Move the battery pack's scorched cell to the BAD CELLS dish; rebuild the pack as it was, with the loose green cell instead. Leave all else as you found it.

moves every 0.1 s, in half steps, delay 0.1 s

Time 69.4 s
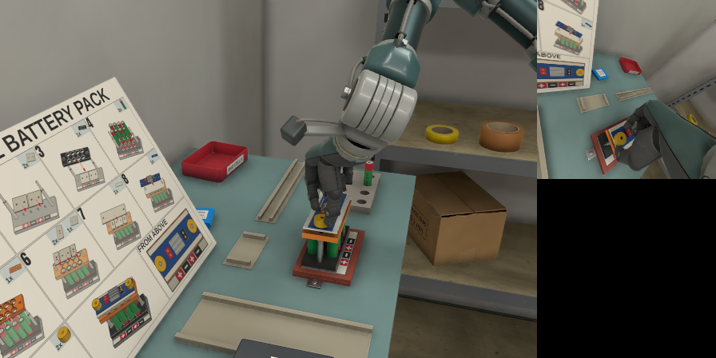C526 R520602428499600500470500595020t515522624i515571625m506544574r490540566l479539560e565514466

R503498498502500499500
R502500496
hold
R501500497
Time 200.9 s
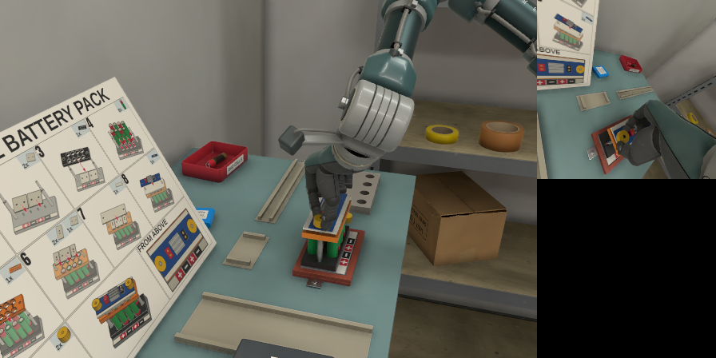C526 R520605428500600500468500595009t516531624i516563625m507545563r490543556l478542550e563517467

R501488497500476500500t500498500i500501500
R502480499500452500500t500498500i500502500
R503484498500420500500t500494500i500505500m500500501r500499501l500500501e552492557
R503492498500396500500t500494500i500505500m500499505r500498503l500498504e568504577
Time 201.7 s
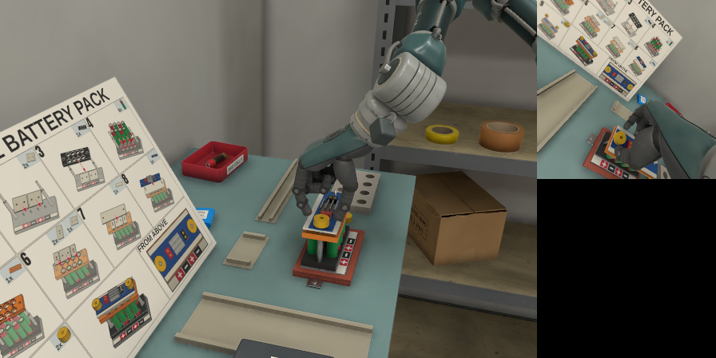C526 R520602428500600500402500522019t515523624i515571625m507543571r490541562l478540555e581519487

R501500497500406500500m500500502r500500502e560510537
R501500497499420498500r500500502l500500502
R501500497497428499500m500500501
R501500497498432501500r500499501l500500502e515556533
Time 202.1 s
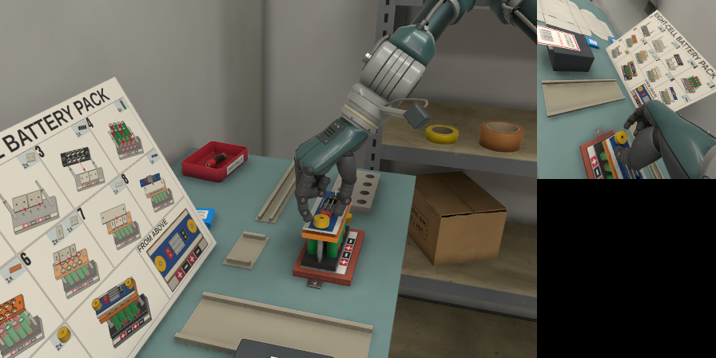C526 R520602428501600501408501461020t515523624i515572625m506543573r490541565l478540557e593522495

R499500498498430501500r500499501e506588542
R502500499500428500500l501500501e497602538
R501500497500426500500l501500501e482600524
R502500496500414500500e467604512
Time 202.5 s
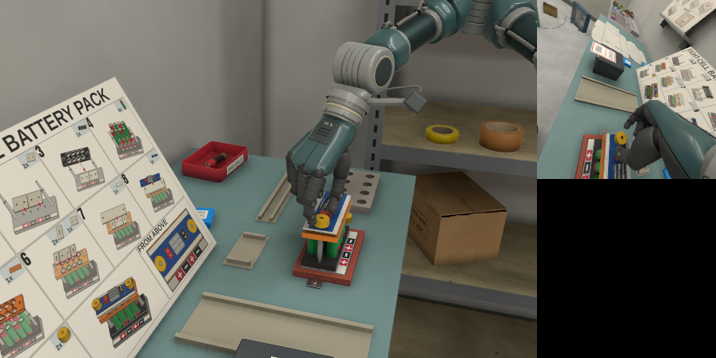C526 R520602428500600500437500423020t515523624i515572625m506543574r490540566l478540559e594536501

R502500496502398499500
R502500499500386500500
R499498496500382500500
R501500497500380500500
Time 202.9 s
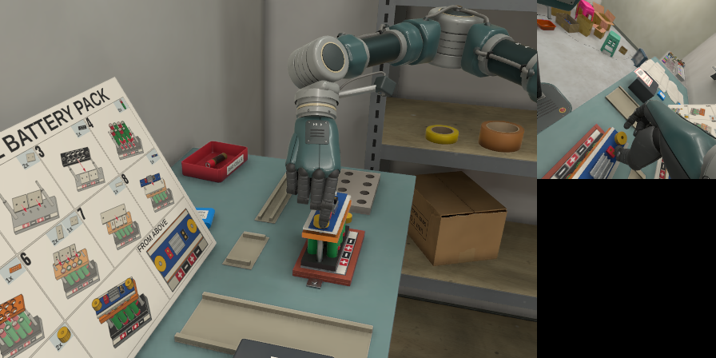C526 R520602428500600500502500400020t515523624i515572625m506543574r490540566l479539559e584552501

R502500496500378500500e411510439
R501500497502380499500e417492433
R501498497502380499500e420482426
R501498497503380501500e434470429
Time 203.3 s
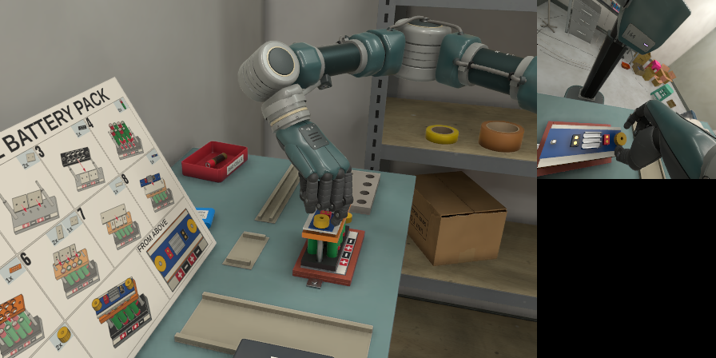C526 R520602428500600499575499434020t515523624i515572625m506543574r490540566l479540559e567555489

R501498497503380501500e443440425
R499496498504380502500e459406424
R500496500503382501500e472408429
R503498501503398501500e485430445
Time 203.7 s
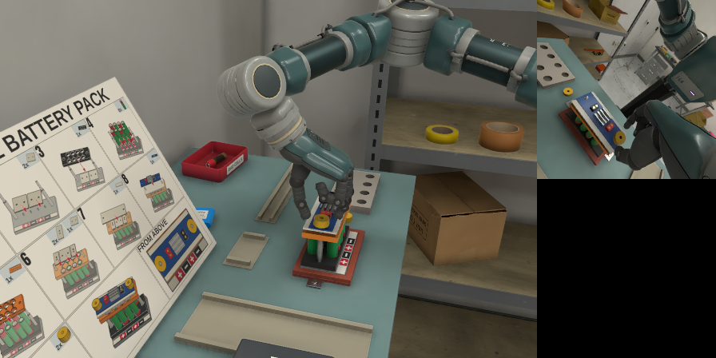C526 R520602428500600499599501512020t515523624i515572625m506543574r490540566l479540559e556544475

R502500499502420499500e492454462
R500498500502452499500
R499500498502478499500
hold
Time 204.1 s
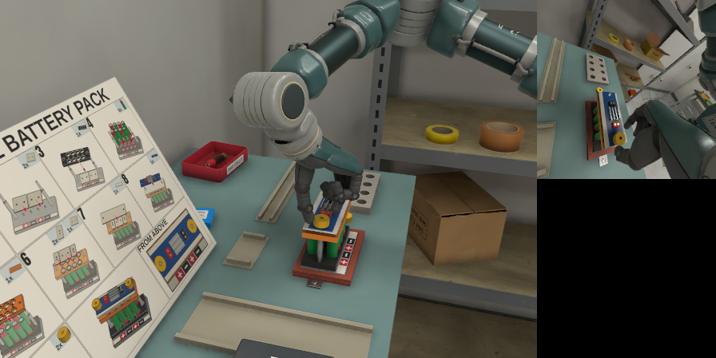C526 R520602428501600500582500558020t515523624i515572625m506543574r490540566l479540559e554533467

hold
hold
R503506498t500503500i500497500
R503512498t500504500i500496500
R502512499t500504500i500496500
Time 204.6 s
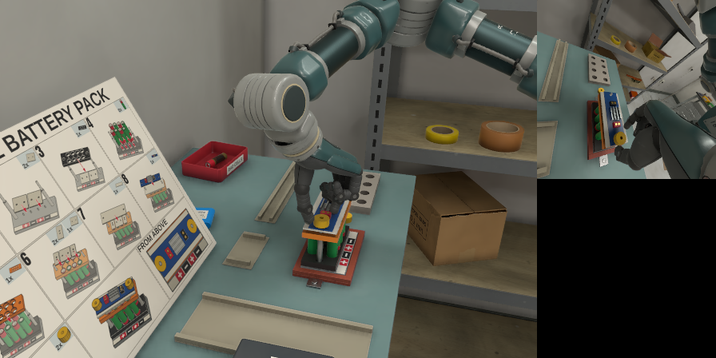C526 R520602428500600500581499558019t515523624i515571625m506543574r490540566l479540559e553534467

R501506497t500504500i500496500
R501502497i499496500
R501502497499504503500t500503500i500496500
R501500497499524503500t499504500i500495500e501500502
